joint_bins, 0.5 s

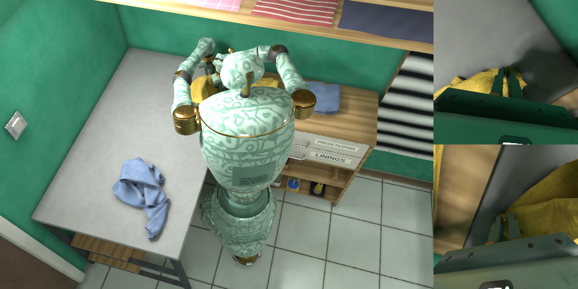R joints 101 1 -111 77 -108 81 -146, 503 34 18, 1 1 -100, -31 95 1, 12. L joints 83 5 -73 43 100 -106 -106, 637 89 17, 0 -1 -100, 8 -100 1, 11. Torso joints 258. Base. Camera -790 221 1501, 54 -6 -84, -15 -99 -2

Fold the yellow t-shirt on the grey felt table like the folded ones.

129 129 129 130 128 128 129 24 129 128 128 129 129 125 130 28 128 128 128 128
